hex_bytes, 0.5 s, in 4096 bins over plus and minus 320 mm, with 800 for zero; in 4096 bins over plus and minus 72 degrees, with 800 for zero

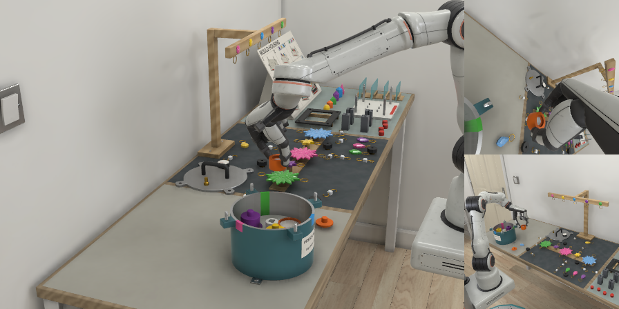R 98 614 1503, 28 93 25, -63 -2 78, 22, tips 21 35 176, 21 94 178, 9 63 89, -14 60 79, -31 60 72. Base. Camera 790, -1 37 93, 100 3 0

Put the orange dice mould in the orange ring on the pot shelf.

99053370F8488068ACF31800800800800800800800800800800800800800800800800800800
